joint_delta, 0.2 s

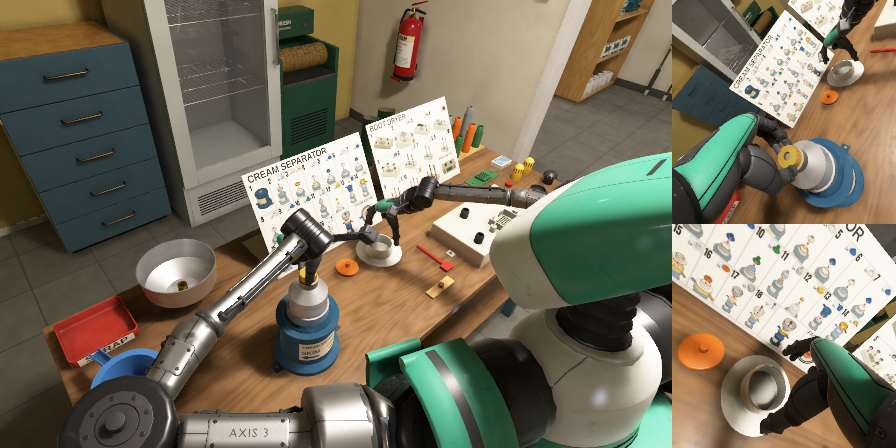R joints 95 25 -105 65 75 -39 30, 696 -94 812, 0 0 -100, 94 34 0, 96, tips 15 -9 124, 24 102 125, 7 102 125, -10 40 66, -22 39 59. L joints 136 80 -118 136 73 -65 48, 452 218 989, 0 0 -100, -98 20 0, 25, tips 16 -29 124, 23 -70 125, 5 -67 124, -10 -40 61, -21 -40 56. Torso joints 219. Camera -80 401 1586, 70 -31 -64, -36 -93 6

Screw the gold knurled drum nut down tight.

R500501500501499500501499t500500500i500500500m500500499r500500500l501500499 L495513505489534525416485t503466486i498521494m500517493r500500498l500500498
